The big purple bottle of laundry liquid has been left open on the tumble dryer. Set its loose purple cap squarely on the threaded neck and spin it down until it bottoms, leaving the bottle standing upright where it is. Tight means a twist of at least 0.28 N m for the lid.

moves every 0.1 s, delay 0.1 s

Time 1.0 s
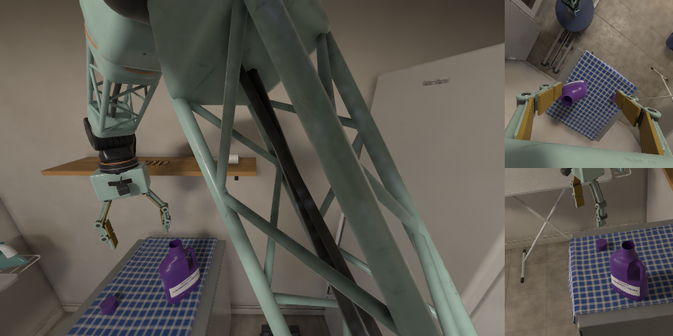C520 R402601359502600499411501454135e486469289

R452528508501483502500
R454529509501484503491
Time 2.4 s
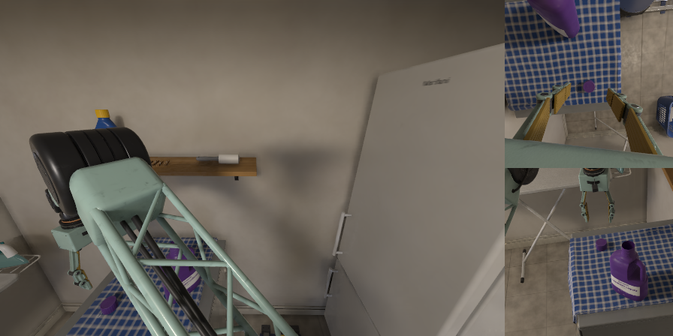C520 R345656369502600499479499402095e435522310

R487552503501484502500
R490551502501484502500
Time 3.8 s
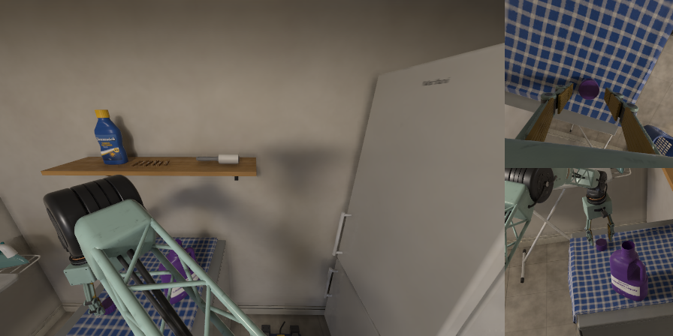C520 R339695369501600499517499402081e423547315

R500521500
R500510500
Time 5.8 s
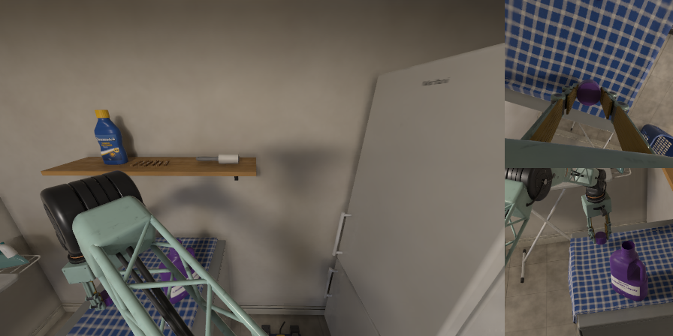C520 R339690369500600500518500402057e423544315

hold
R500488500
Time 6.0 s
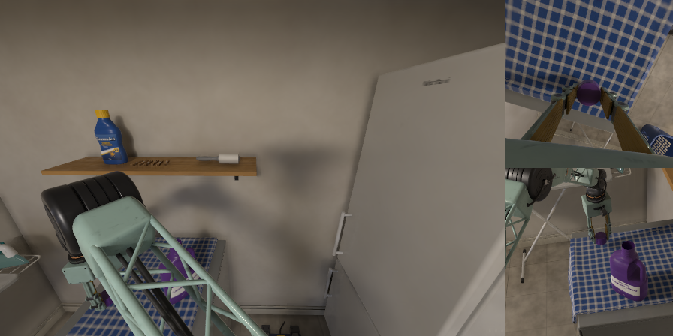C520 R339691369500600500518500402057e424544315

R500474500500498500500
R500459500500492500500
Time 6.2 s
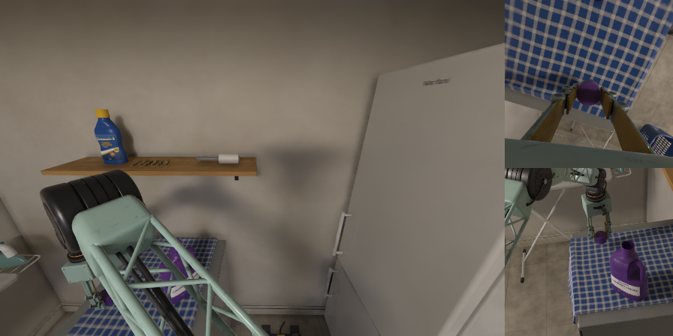C520 R339688369500600500518500402057e424543314

R500453500500486500500
R500448500499483499500
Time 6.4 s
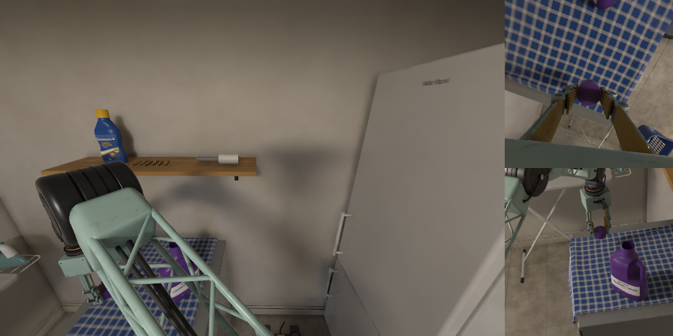C520 R339679369499600501525501403057e426538313

R500445500499482499500
R500446500499482499500
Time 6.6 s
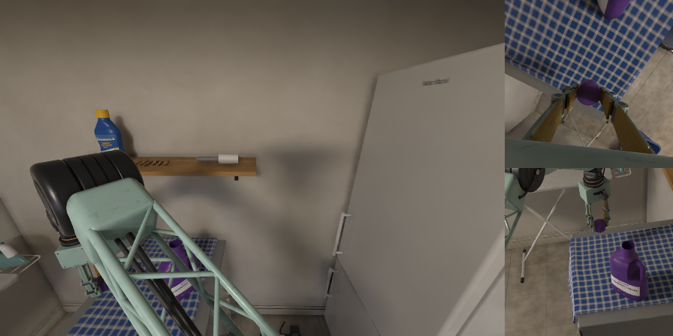C520 R339667369499600500538501407057e428532312

R501445500500483499500
R507446501500483499500
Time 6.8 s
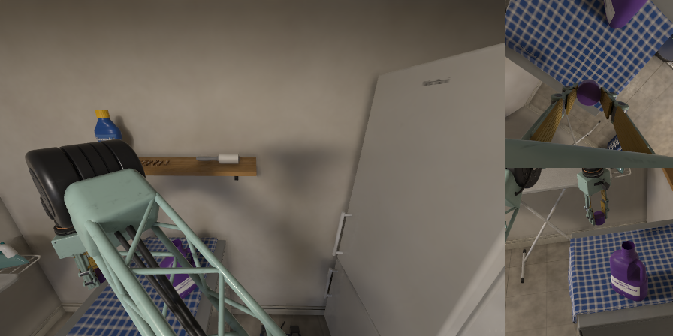C520 R339656369499600500550501413057e431527310

R514448502500482499500
R526455505499482499500
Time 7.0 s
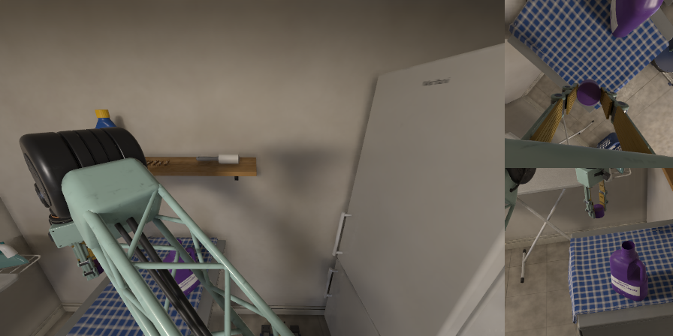C520 R341644369499600501560501420057e434521309

R537463506499483499500
R547473508499483499500
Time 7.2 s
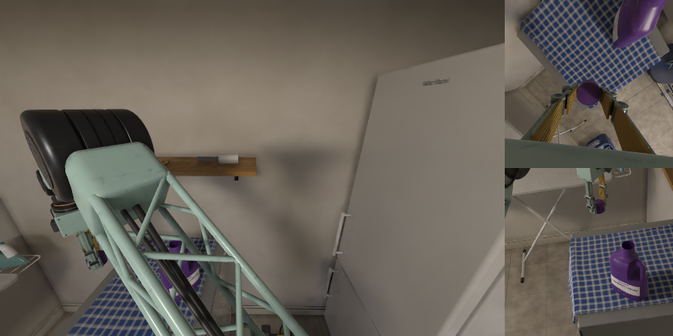C520 R347635370499600501571502429057e439514307

R551478509499483498500
R553485509499483498500
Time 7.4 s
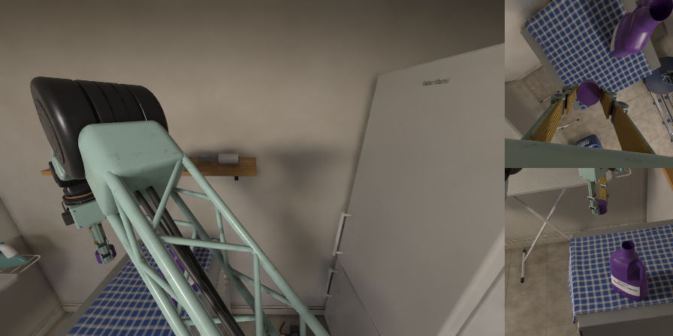C520 R357630372498600501579502439057e446506307

R554490509499483498500
R555493509500482498500
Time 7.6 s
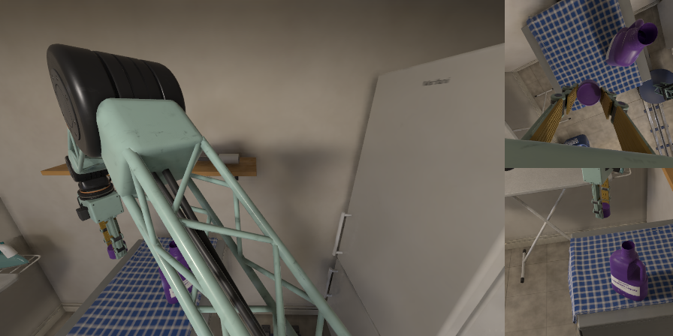C520 R368627373498600500586502449057e454499306

R555495510500482498500
R556497509500483497500
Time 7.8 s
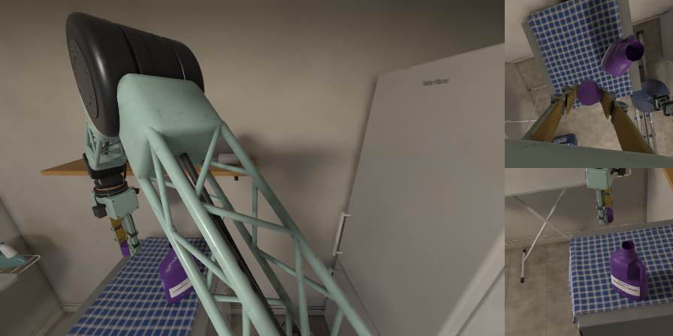C520 R380626375498600501592502462057e462492306

R555499509499483498500
R553501509499482498500
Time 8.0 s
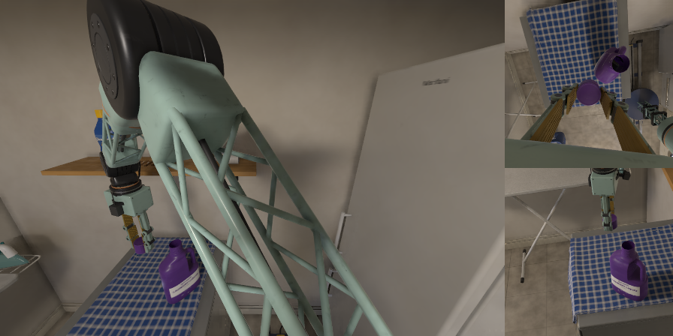C520 R391625377498600501596502474057e469487306

R549501509500483498500
R539501507500487498500
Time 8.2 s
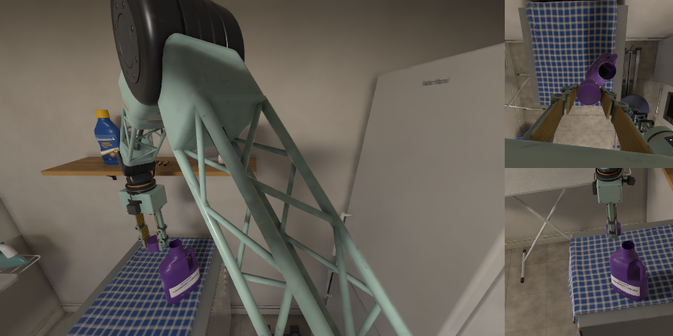C520 R402625379498600500599502487057e475483306

R530501505500492498500
R516501503500496498500
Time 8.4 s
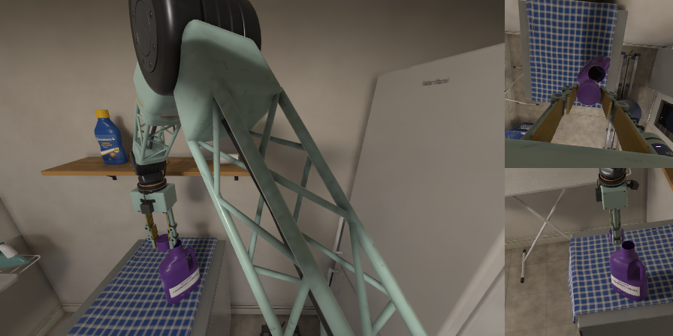C520 R410625380498600500600502496057e480481307

hold
hold
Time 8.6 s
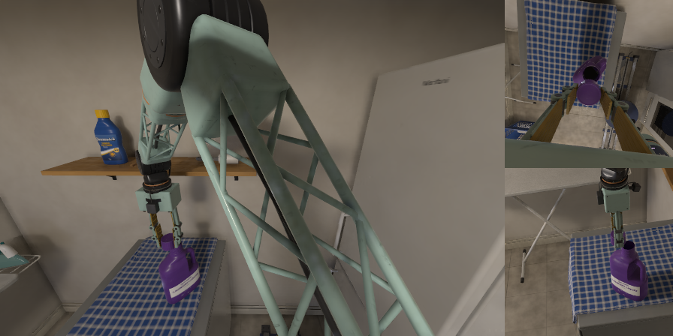C520 R413625381499600500600501498057e482480307

hold
R500501505
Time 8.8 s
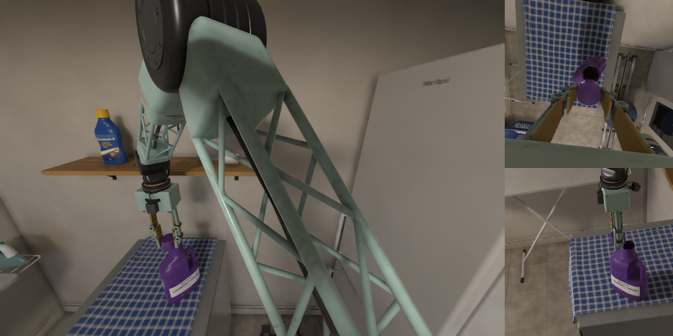C520 R413626381500600500600500498057e482480307

R500501511
R500503516
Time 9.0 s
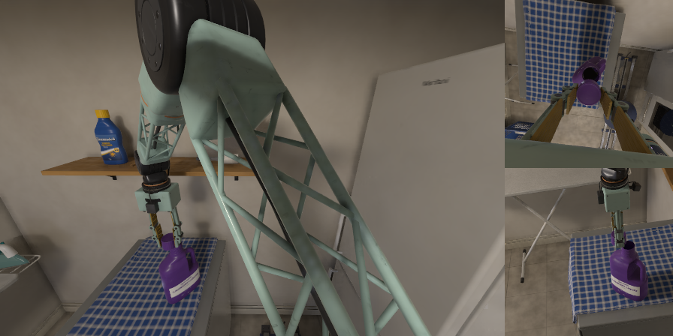C520 R413626382500600500600500498057e482480307

R500504518
R500506516
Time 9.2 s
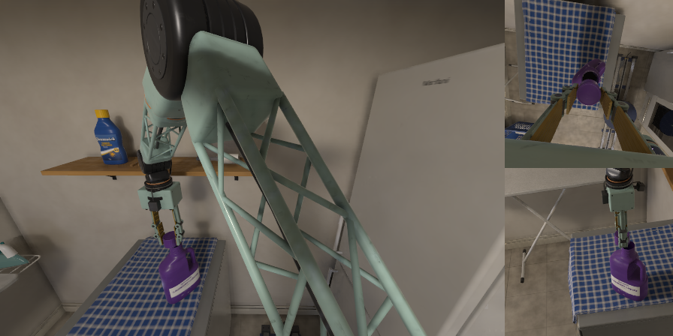C520 R413626385500600499600500498057e481482309

R500507512
R500508507
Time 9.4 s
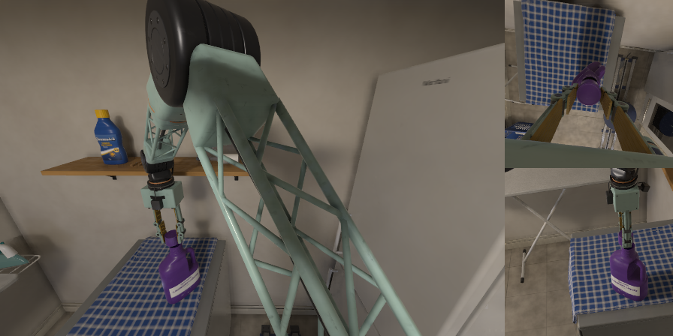C520 R413628389500600499600500498057e481484312

R500508503
R500509501
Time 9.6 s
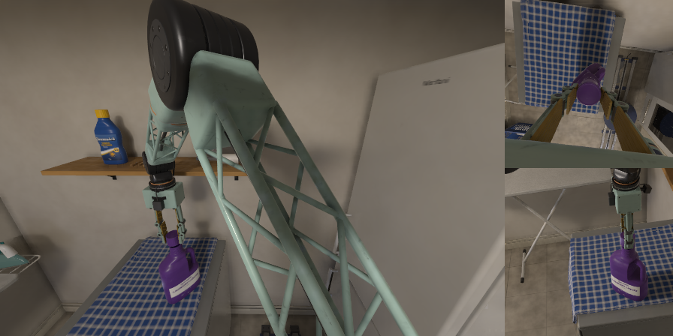C520 R413629390500600499600500498057e480485314

R500509500
R500509500
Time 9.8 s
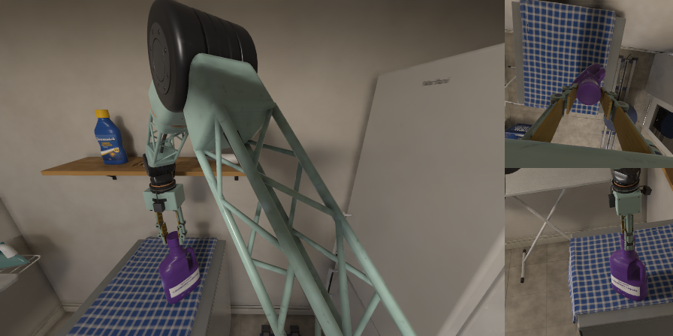C520 R413631390500600500600500498057e480486314

R500508500
hold
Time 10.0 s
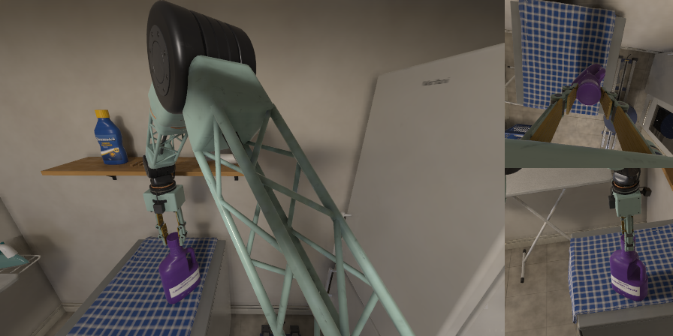C520 R413632390500600500600500498057e479486315

R500507500
hold
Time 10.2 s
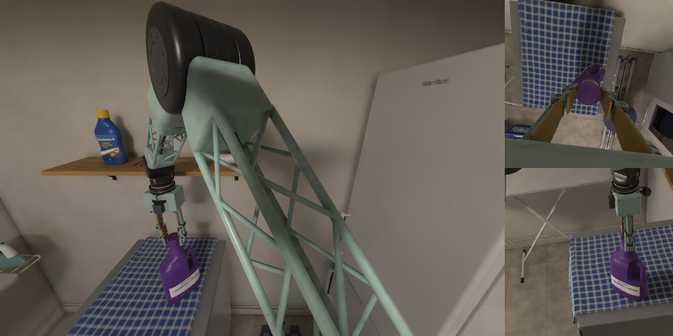C520 R413632390501600500600499498057e479486315

hold
R500503500
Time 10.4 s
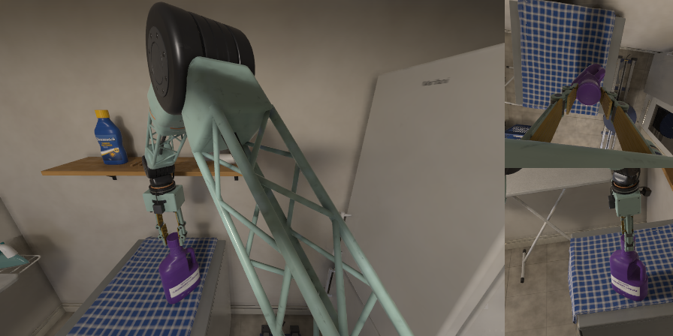C520 R413632390501600500600499498057e479486315

R500499499
R501498499
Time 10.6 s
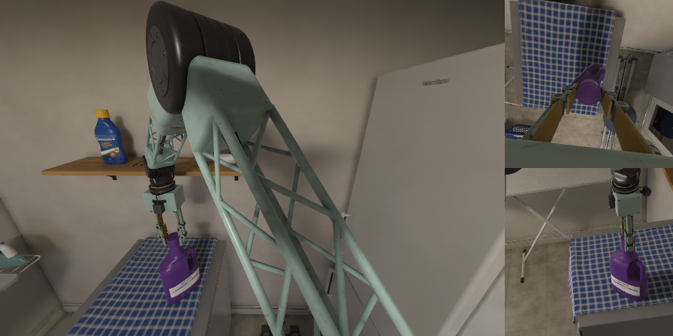C520 R413632390500600500600500498057e479486314

hold
R501501500
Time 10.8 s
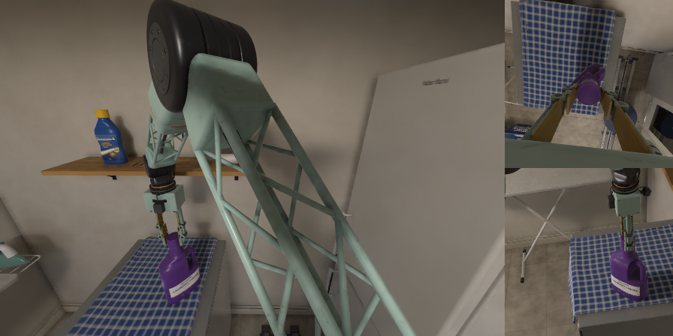C520 R413632390500600500600500498057e479486314

R501504500
R500506500
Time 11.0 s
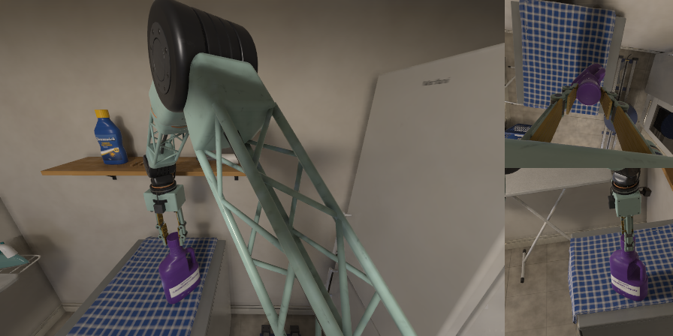C520 R413632390500600500600500498057e480485314

R500506500
hold
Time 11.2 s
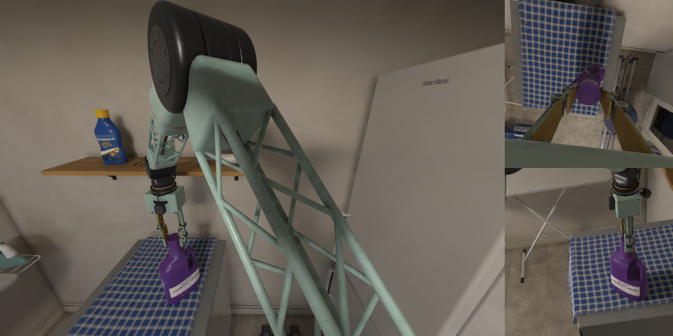C520 R413633390500600500600500498057e479486315

R500501500
hold
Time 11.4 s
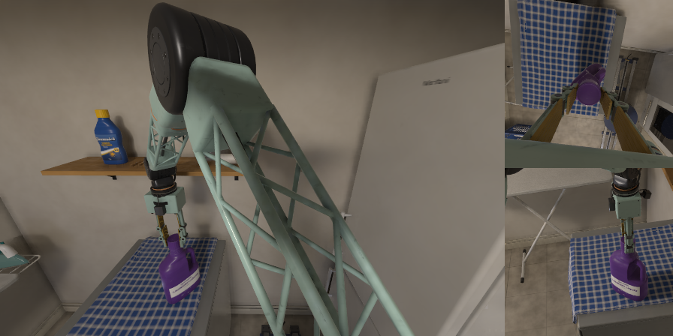C520 R413634390500600500600500498057e479486315

hold
R500506500
R500511500
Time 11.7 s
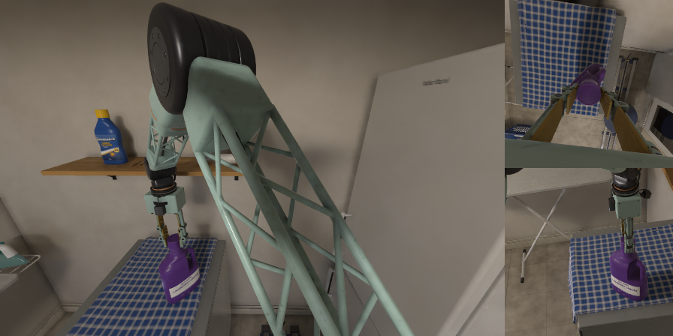C520 R413634390500600500600500498057e479486315

R500514500
R500512500
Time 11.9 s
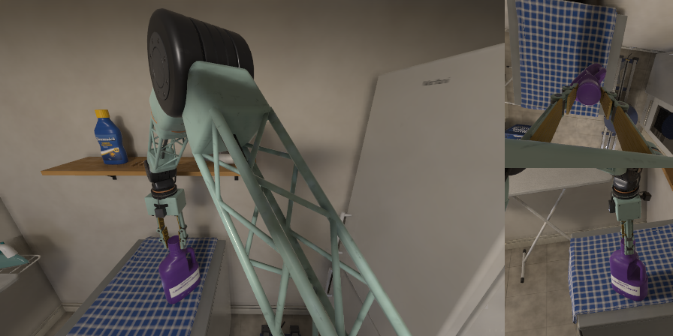C520 R413637390500600500600500498057e479487316

R500511500
R500509500500502500500
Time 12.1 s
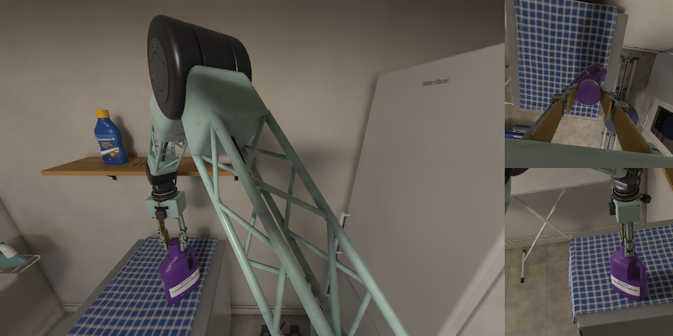C520 R413640390500600500600500498057e478488317

R500506500500514500500
R500505500500527500500
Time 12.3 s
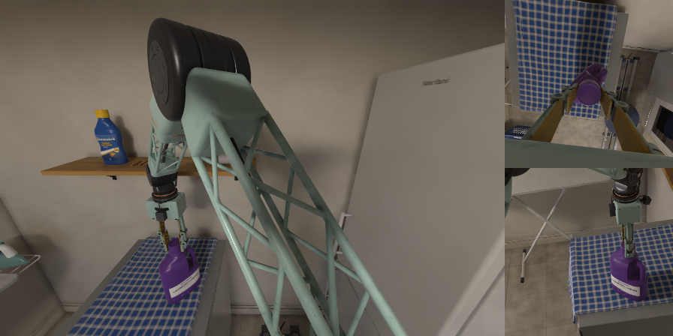C520 R413641390499600500600501495057e477489317

R500505500500536499500
R500505500500540499500
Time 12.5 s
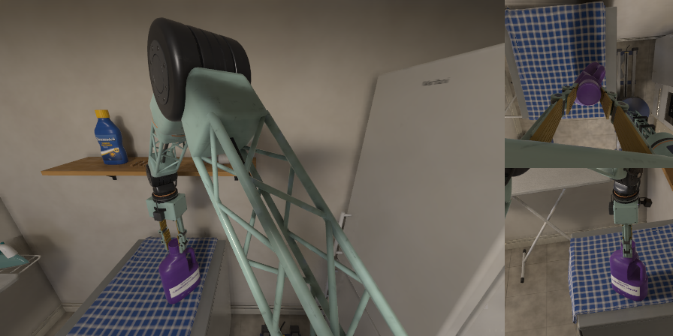C520 R413641390499600500596501472057e477489317

R500506500500541500500
R500506500500541500500
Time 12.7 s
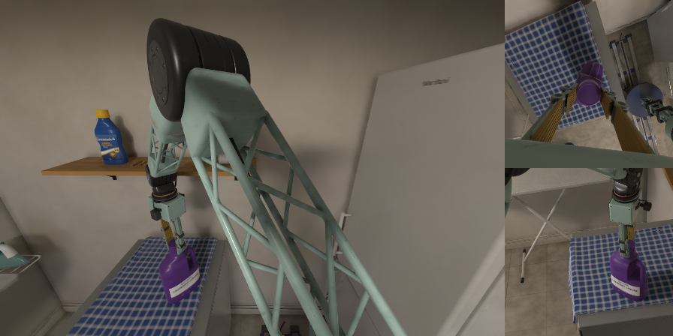C520 R413641390500600500583501445057e477489317

R500506500500542500500
R500506500499542500500
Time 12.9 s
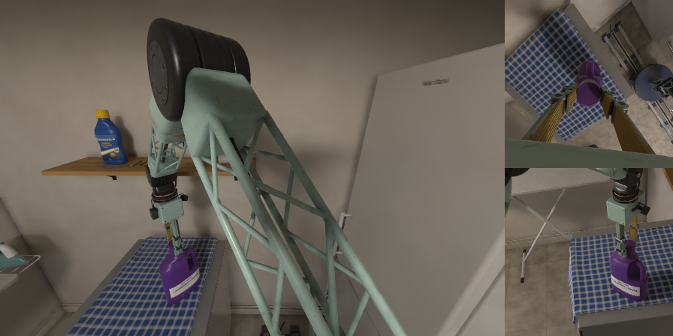C520 R413641390500600501563501422057e477489317

R500506500499541500500
R500506500499541500500
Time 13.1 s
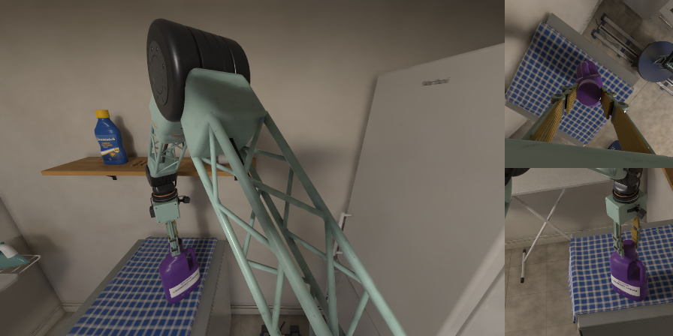C520 R413641390500600500537501407057e477489317

R500506500500541500500
R501506500500542500500
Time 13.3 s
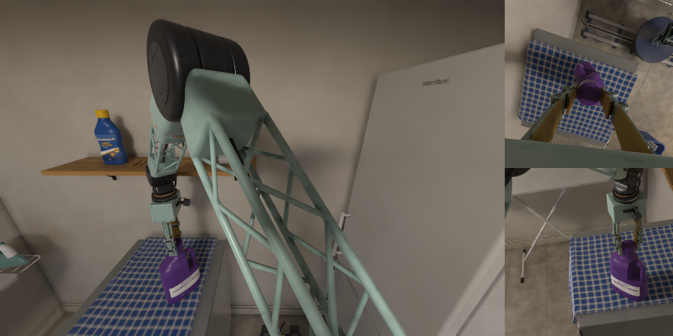C520 R413641390500600501508501400057e477489317

R501506500499542500500
R501506500499542500500
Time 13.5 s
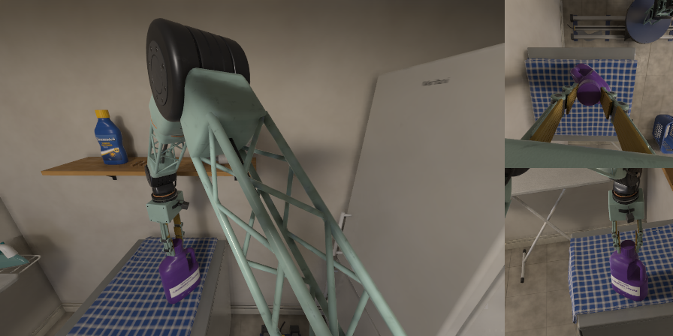C520 R413641390500600501477501403057e477489317

R500507500499541500500
R500507500499541500500
